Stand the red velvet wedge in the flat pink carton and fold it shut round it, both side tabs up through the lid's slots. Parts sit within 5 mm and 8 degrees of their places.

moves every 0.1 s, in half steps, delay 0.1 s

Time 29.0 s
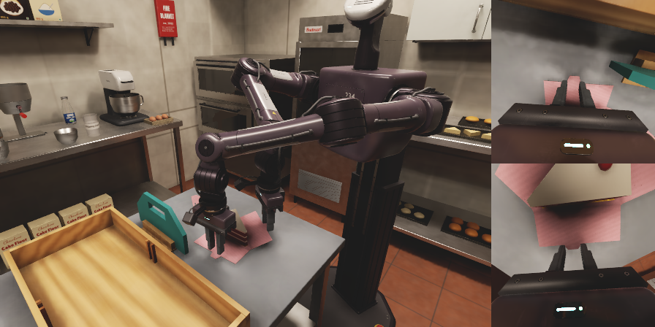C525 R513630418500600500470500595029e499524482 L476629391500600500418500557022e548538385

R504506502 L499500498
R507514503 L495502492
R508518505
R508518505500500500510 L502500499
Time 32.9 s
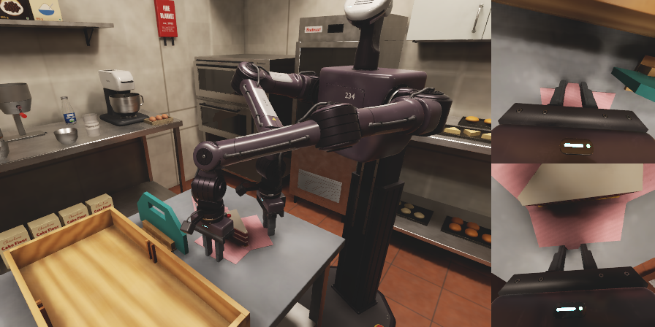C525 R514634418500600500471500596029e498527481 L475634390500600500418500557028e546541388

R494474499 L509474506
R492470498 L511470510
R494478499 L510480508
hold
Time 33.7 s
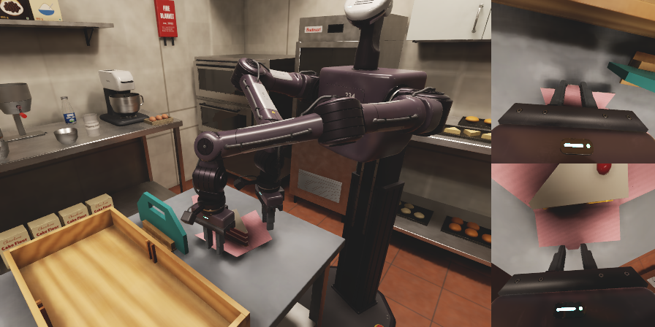C525 R513629418501600501471500596029e498525483 L475629391500600499418500557027e547538386

hold
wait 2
R494492499497500507508 L507492507502500499490
R492484498495500510500 L509484511
R489476498495500515500 L510476512500500500510
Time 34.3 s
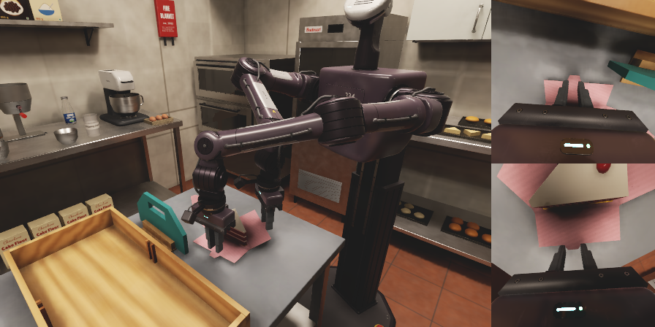C525 R512628418499600500471500596029e499524483 L476628391500600500418500557017e547538386

R483472496496500519500 L514474515e503480498
R478470495493500523500 L516472518e507470496
R472472494491500527500 L517472523
R469478492491500530500 L519476526e504478500
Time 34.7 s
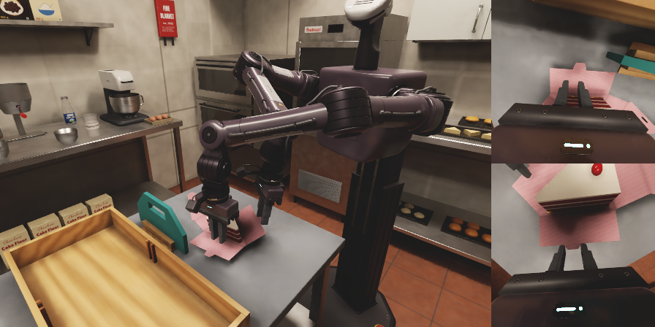C525 R508622416482598495471500596030e500519483 L478622395500600500418500557018e549532384

R469484492490500533500e520482483 L520482528e506478498
R471490492492500529500e518486484 L519486526e504484500
R478494495494500520500e513494487 L517490523
R485496498496500512500 L512494516
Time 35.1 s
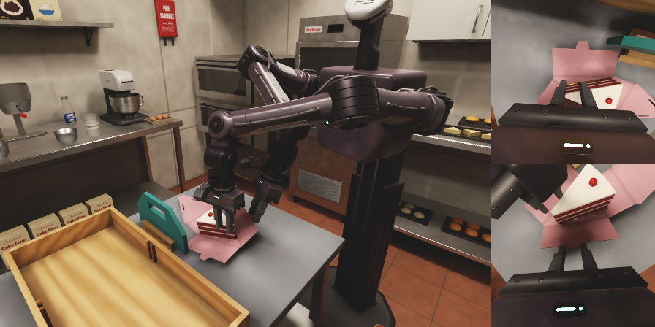C525 R501619414462592488471500596030e504515480 L482619400500600500418500557027e551527382

R493498500499500506500 L505496508
R508500505501500497500 L498500497
R521502508502500489500 L490504485
R533506510508500479500 L486510478
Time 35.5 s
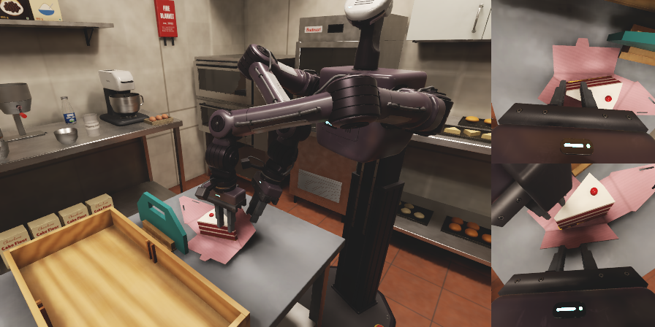C525 R501619414461591488471500596029e505515479 L482619400500600500418500557027e551527382

R536508512509500470500 L484514475
R531508511507500474500 L487514480
R521508508504500483510 L491510487500500500510
R513506506502500492508
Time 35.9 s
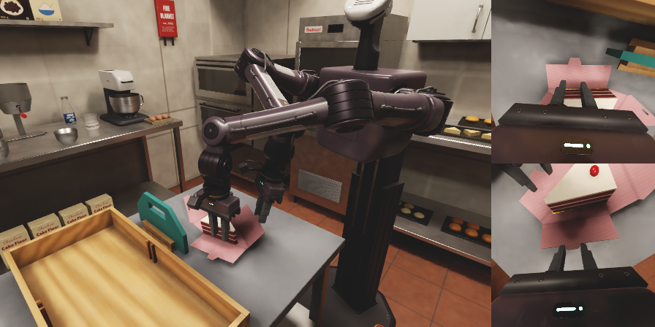C525 R507621416478597493470500596029e502517482 L479622395500600500418500557027e550529384

L502498499
hold
hold
hold
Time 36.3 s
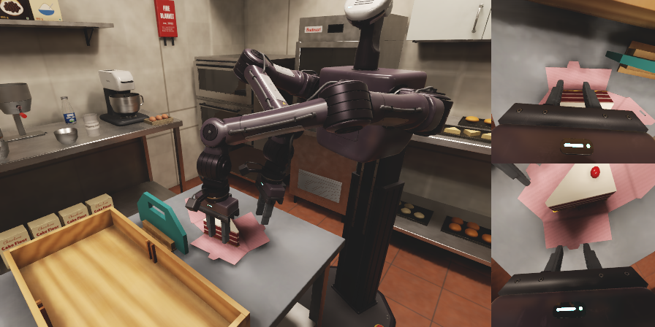C525 R508622417480598494470500596037e501518482 L478622394500600500418500557037e549530385

R498494504500500500540 L504496502499502503540
R486472516500496496540 L509478499497512507540
R470450531498490494540 L513460494493524512540
R449458554498484489540 L521470489488540522534
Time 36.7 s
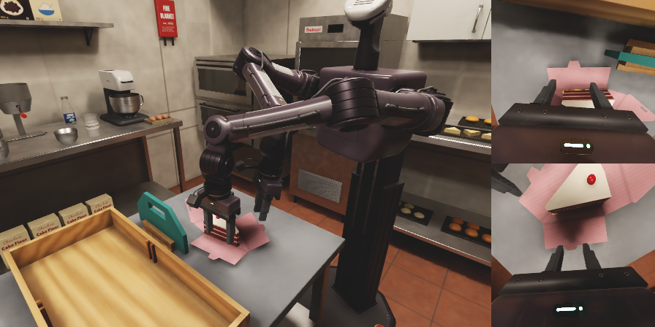C525 R506618419482598493468501595044e500516485 L479619394497600499422498562073e551528382

R431480570498478482540e463488602 L529494489485554529500
R421492577497474481540e469496603 L530506488483560530500
R417494579498474482528e478500592 L529508486483562530500
R416500577500478486500e487506572 L530508488487562532500
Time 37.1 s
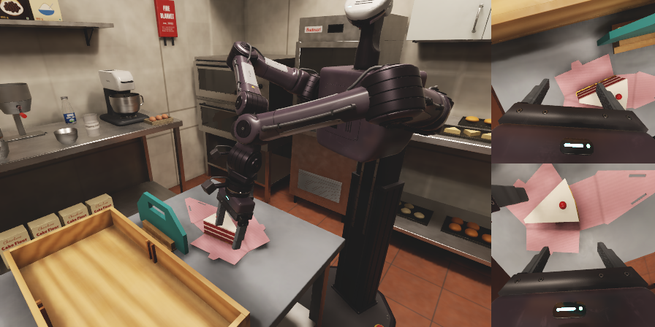C525 R490614434496599489453507588102e493512506 L485618391474596493455494589099e564522369

R417506574502482489500e491512553 L534506490492562531500
R418514572503486493500e487528539 L535504492494562532500e597538436
R415522568505490497500e483544530 L533504493500560533500e608562436
R412534566508494502500e483548514 L535506495504560533500e611562451
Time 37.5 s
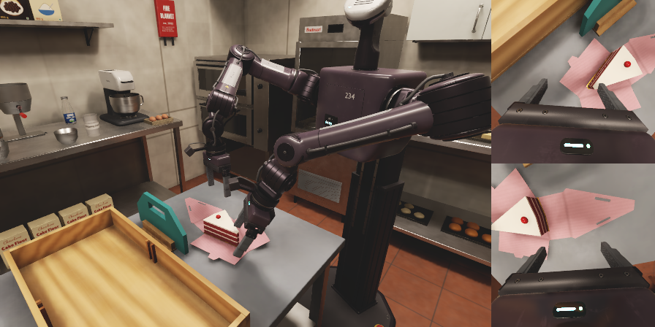C525 R470616450505599491443510581108e490515521 L492619389450587505502495600100e583524356

R414542562510498505500e486546500 L536504496509562532500e602560466
R432556550508500505500e486552493 L537504498513564532500
R455564534505500504500e488552489 L538504497516564532500
R479544518e492534488 L539504499516562532500e537538495
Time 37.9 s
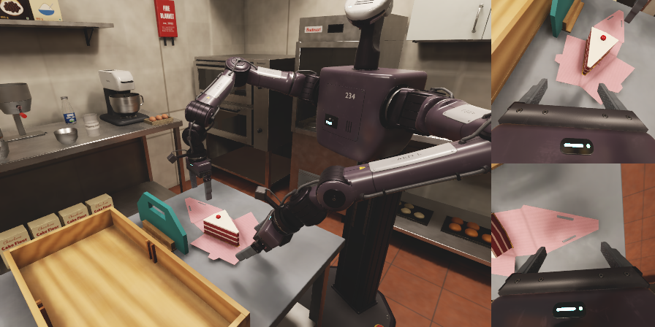C525 R453627462503600497441504581108e487525523 L499620388441571538548493587100e606536347

R494514506e497514492 L537508502516558532500
L524524511522544534500
L509540518526528529500
L504530514517514515500
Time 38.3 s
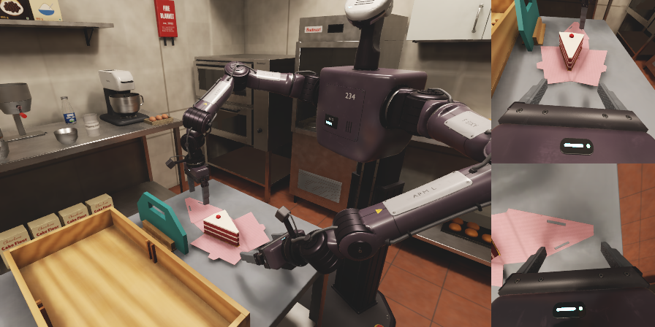C525 R452631463502600498441503581108e486530523 L505625389446548569578499562100e611545347

L503508508506504506500
hold
hold
hold
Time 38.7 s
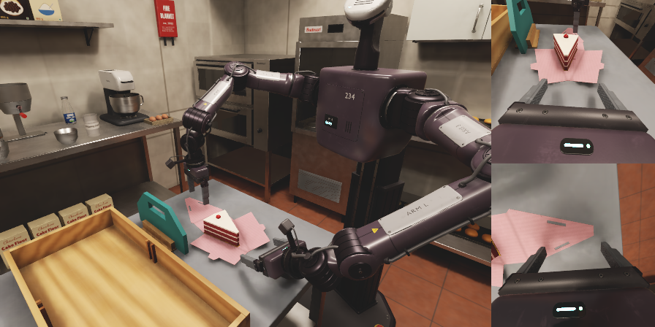C525 R451631463502600498441503581108e486530523 L505627390446542573581500559100e608549347

hold
L497498499
L496498500
hold
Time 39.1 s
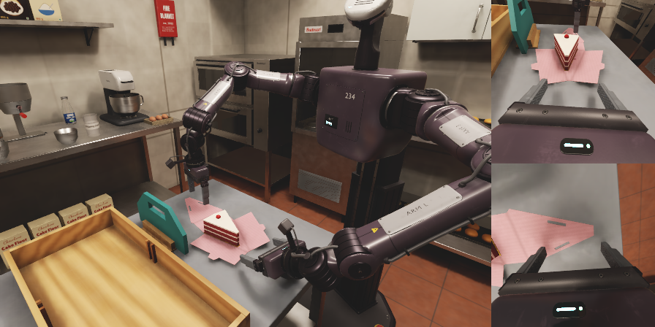C525 R451631463502600498441503581108e486530523 L505627390446542573580500559100e608549347

hold
hold
R480476506501496502460 L489476509479496485470
R465458508501494502460 L479454518458492468500
R486460504500498500460 L471456528450492463500
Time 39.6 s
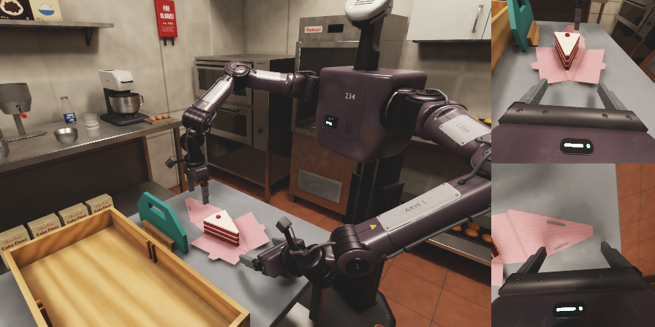C525 R450629463501600498440502580108e486529522 L504626390447549570580500560100e607546347

R523472499500504500500 L464474537452494462500
R558480491501512502460 L455486545452496462500
R581486486501516502460 L451494553454498461500
R592490484500518500461 L448496557455498463500e341444597
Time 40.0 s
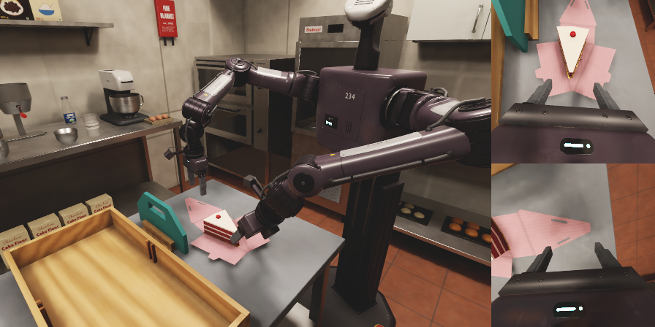C525 R453622462501600498443502582077e487525524 L495619397464583543577500564074e589531352

R592492484500518500500 L447496555456498464500e346460622
R587492487503516501500 L452496552458498468500e364490632
R580492487503516501500 L460496549462498470500e382506646
R582490483500516500500 L474496538473498477500e418510624
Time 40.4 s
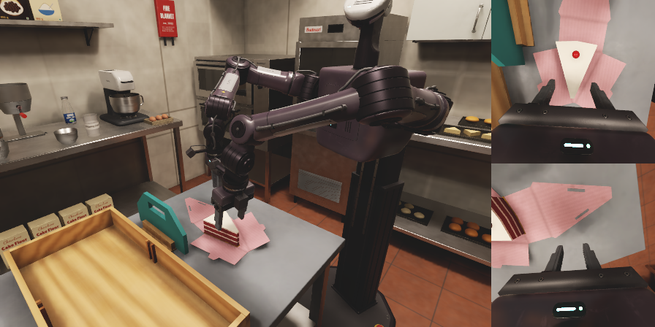C525 R473620459500600499454500589038e488525527 L483619409489599512575500566070e558523375

R589490483500516500500 L490496521488500489500
R574492486502514499500e502488477
R538496490
hold
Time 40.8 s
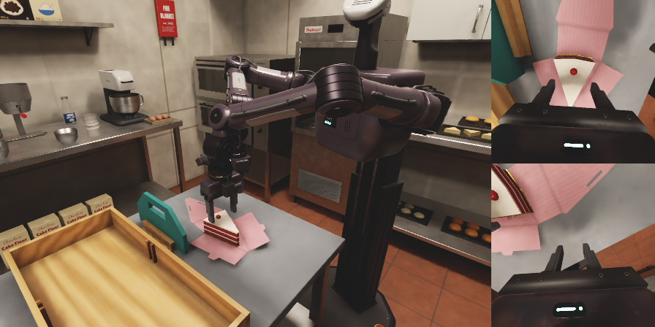C525 R488619456499600499464500593038e488523525 L479618414500600500575500566070e547524391

hold
hold
hold
R504498500
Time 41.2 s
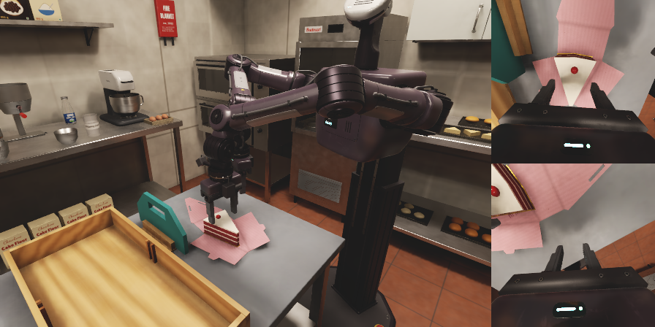C525 R490619455500600500465500594038e488523524 L479618414500600500575500566070e547524391

R505496497 L508498497
hold
hold
hold
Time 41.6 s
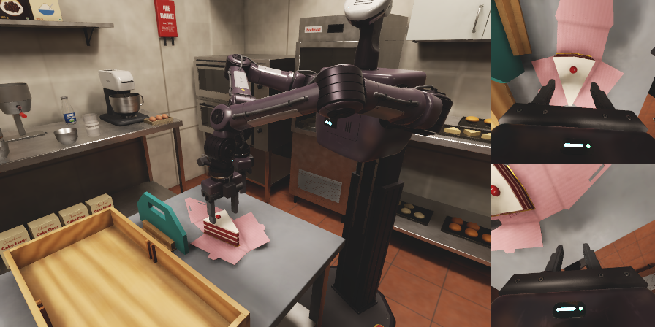C525 R491618455500600500465500594038e488523524 L480618414500600500575500566070e548523391

L502532499
L500564500498498501497
L500566500
L503546501
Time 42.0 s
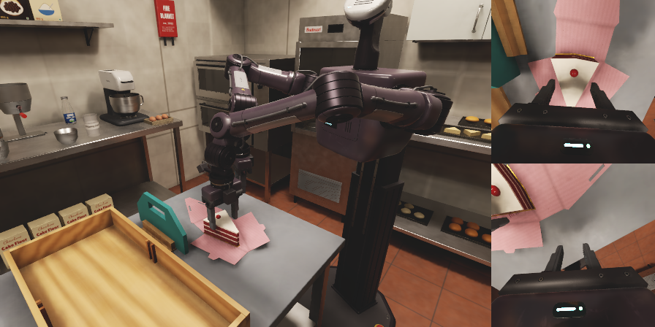C525 R491618455500600500465500594038e488523524 L480625414500600500575500567070e546528391

L504522500
L504504500500500500497
hold
L503498501501500502497
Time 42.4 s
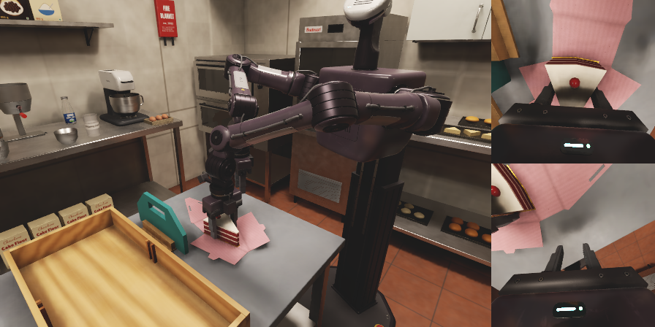C525 R491618455500600500465500594038e488523524 L479632414500600499574500567064e545532392

hold
L503500498500500500497
hold
L504498500500500500497
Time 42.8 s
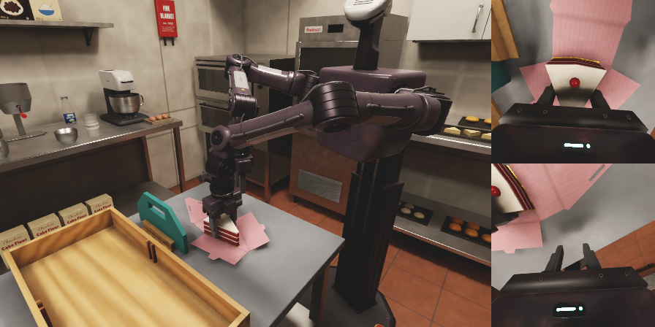C525 R491618455500600500465500594038e488523524 L479632414500600500575500567058e545532392

hold
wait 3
L502498499500500500497
hold
hold
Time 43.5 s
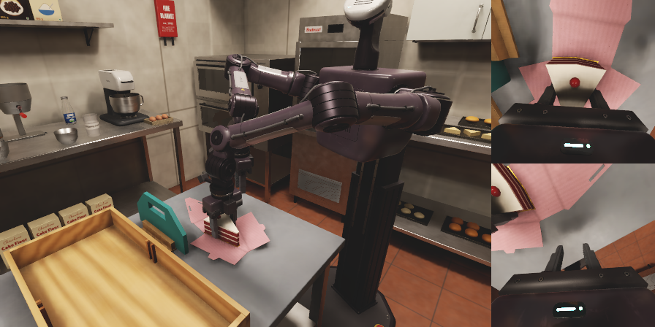C525 R491618455500600500465500594038e488523524 L479632414500600500575500567056e545532392

L503498498
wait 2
L506492498
L512486497
L525488494500504500500
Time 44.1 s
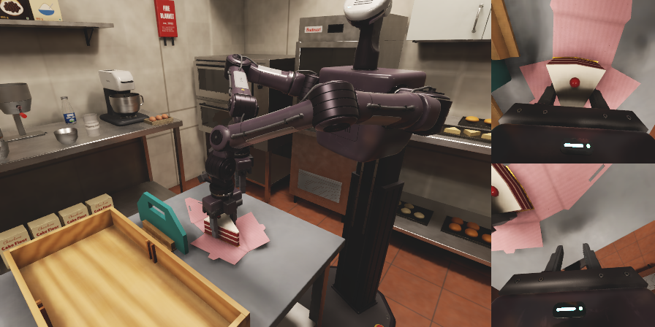C525 R490618455500600500465500594038e488523524 L480631413500600500575500567056e545531391

L534496490500506500500
L523504492
L510510496500502500511
hold
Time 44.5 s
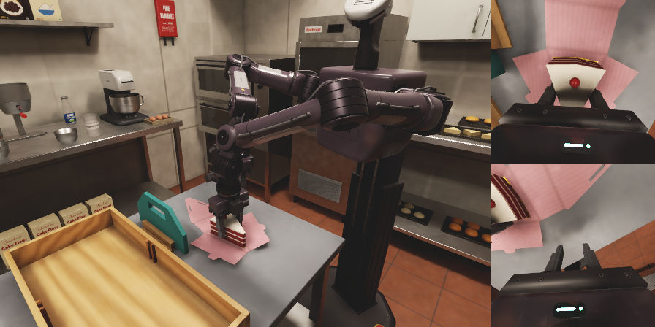C525 R491618455500600500465500594038e488523524 L484631412500600500576500565056e548529387

hold
hold
hold
hold
L503494501
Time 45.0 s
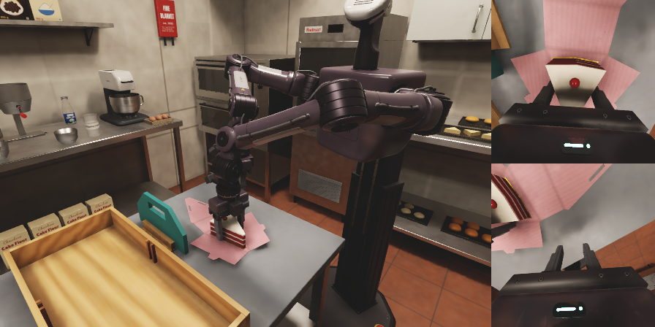C525 R491618455500600500465500594038e488523524 L484632412500600500577500564067e548530387

L502462499500496500500
L502432496500490500497
L500434488500474500500
L497458481500458500500
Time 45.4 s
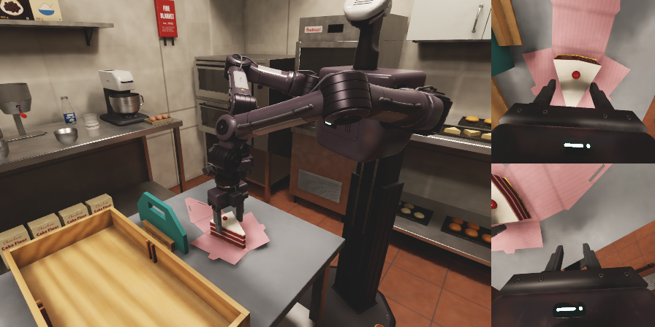C525 R490618455500600500465500594038e488523524 L484622411500600500573500569067e549526386

L493480474500444500500
L490496469500436500500
R502500499 L487502468500432500497
L490502469500430500500
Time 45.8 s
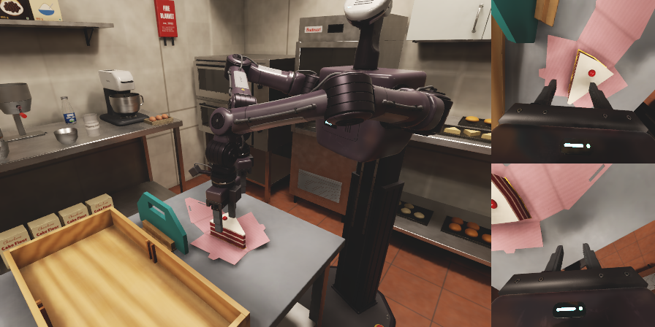C525 R490618455500600500465500594038e488523524 L482619405500600500536500593061e550526385

L491502470499430503497e495512503
R508498495 L491502468498430501500e495504508
R525502461 L490500466500430500497
R541506424 L490500469500430500500e492516510
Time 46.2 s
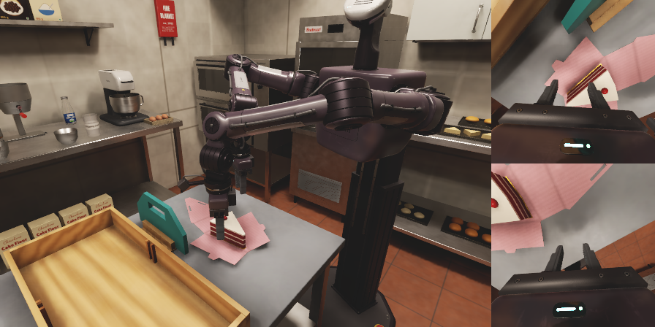C525 R492619454500600500465500594038e488523524 L479619398500600500482500598055e550529384

R548508405 L490502466500428500497e491512513
R550508404 L490504466501430502500e488518515
R550508407 L491506470498434501497e488524515
R550512411 L493514474498440501500e487522518
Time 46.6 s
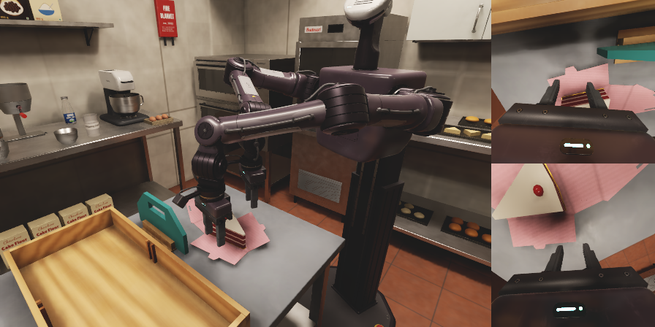C525 R502621433500600500465500594038e489524504 L475620391500600500434500575049e548531386

R543522423 L496536483500456500497e486528516
R533532441 L498552489500472500500
R517522468 L500538496500486500497
R506506491498500501500
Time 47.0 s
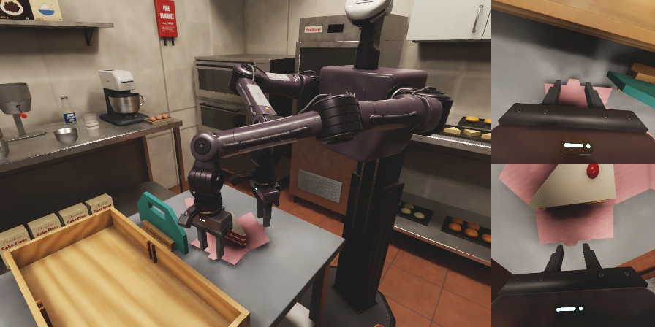C525 R510626418500600501465499594038e496529486 L474629387500600500415500552043e546537388

L503496505498500501497
hold
hold
hold
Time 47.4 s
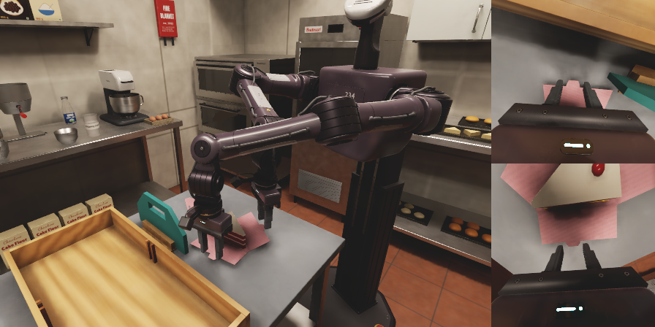C525 R510626417500600500465500594038e496529484 L474629387500600500414500551040e546538388

hold
L504500502
R499500503 L505500504500500500497
hold
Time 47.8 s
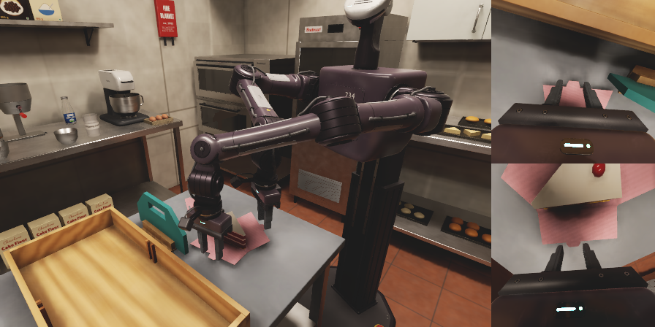C525 R510626417500600500465500594038e496529484 L474629387500600500414500552040e546538388

hold
hold
hold
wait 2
R505510504 L502508499500502500500
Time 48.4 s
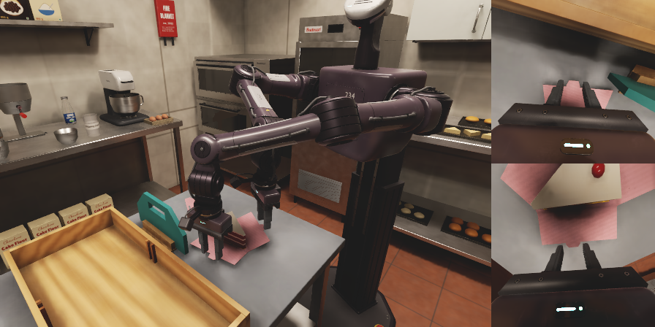C525 R510627417500600500465500594038e496529484 L474629387500600500414500552037e546538388

R509518504 L499516498
R507518503 L501518502
R501512502500500500496 L506512501500500500496
R498504501 L508506505
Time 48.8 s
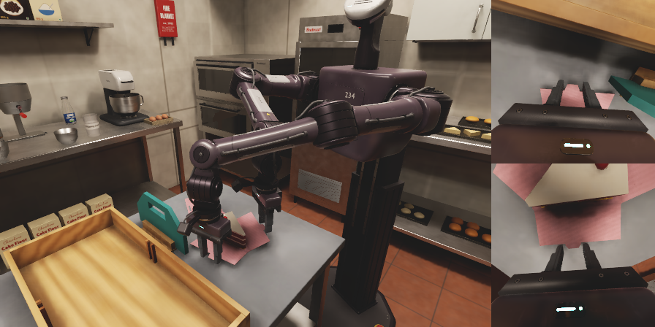C525 R511630417500600500465500594038e496531484 L473633387500600500415500552037e545541390

R498500501
hold
R499498503 L505498504500500500496
R499498503500500500496
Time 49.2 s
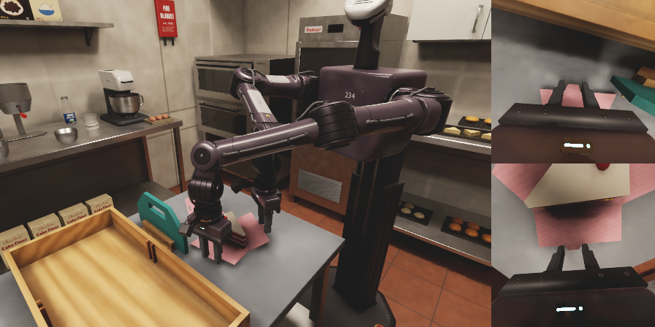C525 R511630417500600500465500594034e496532484 L474633387500600500415500552029e545541389

L504498502498500501496
R501500502500500500496
L506498501500500500496
R501498502500500500496
hold
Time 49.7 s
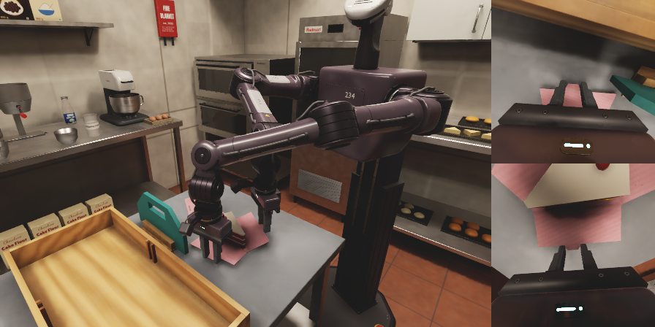C525 R510630417500600500465500594029e496532484 L474633387500600499415500553028e546541389

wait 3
L507498503
hold
hold
R501498502
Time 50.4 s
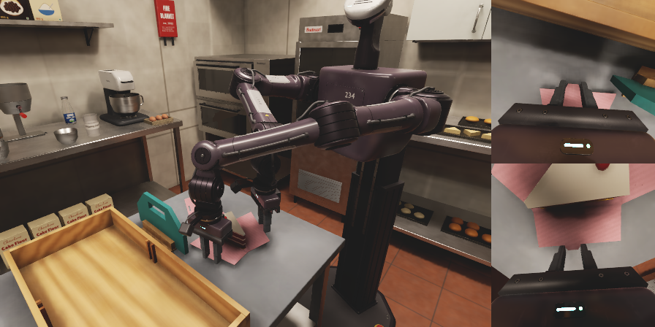C525 R510630417500600500465500594029e496532484 L474633387500600499415500552028e546541389

hold
R501498502499500503505 L505496504500500500505
R498492501 L506488506
R494486499 L506480506
R491480496 L508476509
R491476496 L511474510
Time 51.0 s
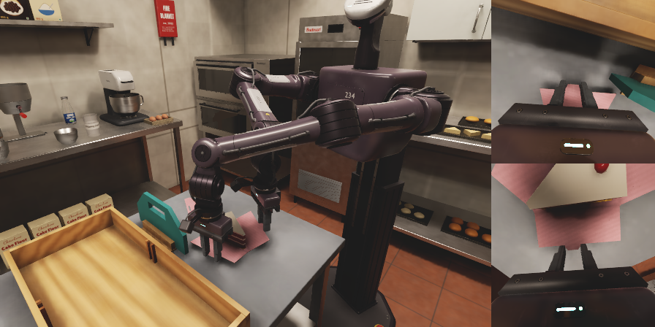C525 R510629417500600500465500594029e496531484 L474632387500600499415500552028e546539388

R490476495497500507500 L512474511
R488480496495500510500 L512476511
R485480495493500514500 L512478516
R481478493493500519500 L514478517
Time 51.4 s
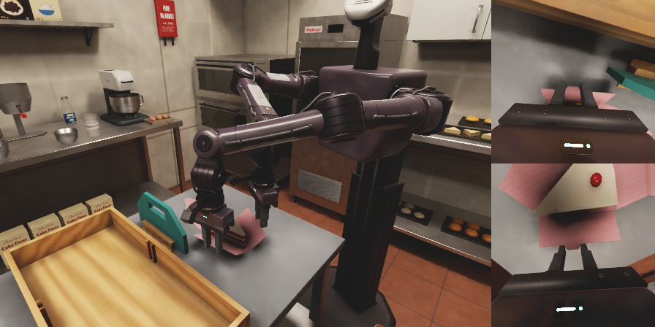C525 R508625416497600499465499594029e496528484 L475626389499600499415500552028e548536386

R479480492492500521500 L516478521
R479484492490500525507 L517480523502500499509e505484497
R476486492489500531500 L518482524e507484496
R475488490487500532500 L519484526500500500490e505486497
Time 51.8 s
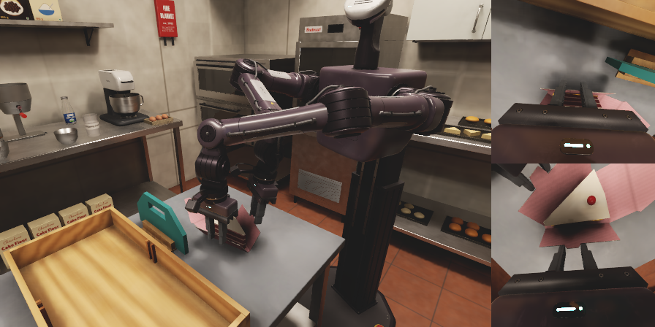C525 R503621415480598493465500594030e497525485 L478621393500600500415500552027e549532384

R476492492489500528500 L518486524e503490498
R482496495494500520500 L516492521e501490502
R489498498496500509500 L509496513e499492506
R497498502498500504500 L503496505500500500510
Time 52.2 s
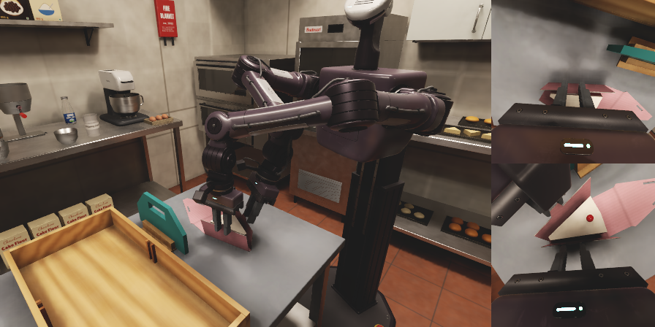C525 R498619412461591486465500594024e499522482 L481619398500600500415500552017e551528382

L502498503
hold
hold
hold
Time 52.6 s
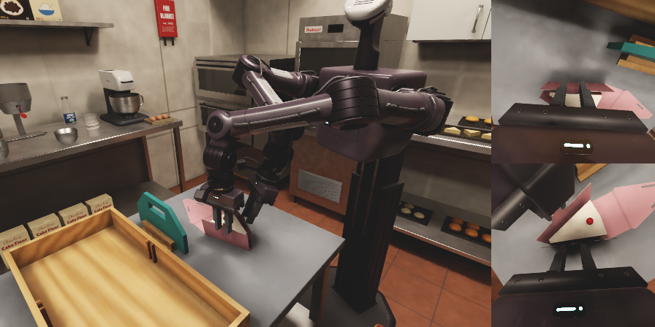C525 R497619412460590485465500594027e499522482 L481619399500600500415500552027e551527382

R498498501498500501500 L502498503
hold
R508500505502500496500 L495500496
R520502509505500490500 L490504485
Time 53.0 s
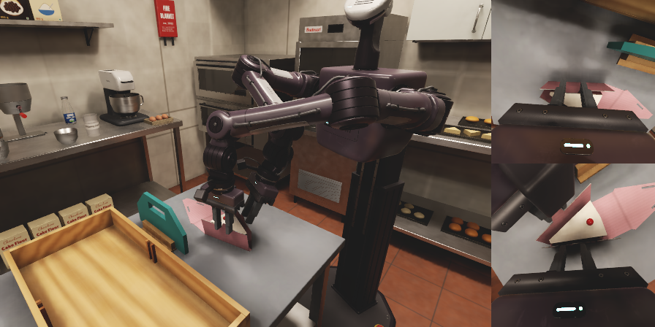C525 R497619412460590485465500594027e499522482 L481619399500600500415500552027e551528382

R526504512508500479500 L489508479
R528506511509500470500 L485512476
R524508508508500476500 L487512480
R517506508506500484511 L491508487500500500511
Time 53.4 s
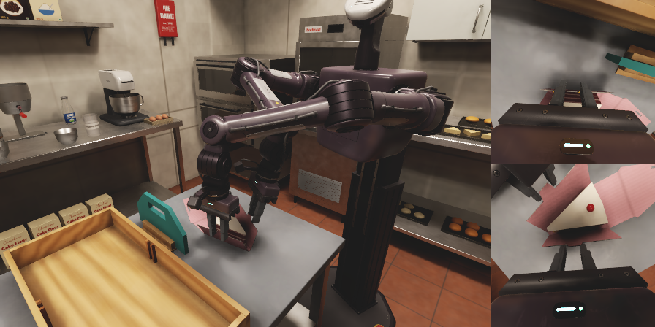C525 R502620414475596491465500594027e498524484 L478621394500600500415500552027e550530384

R512502507 L498504494
R507498503501500497500
R504498502
hold
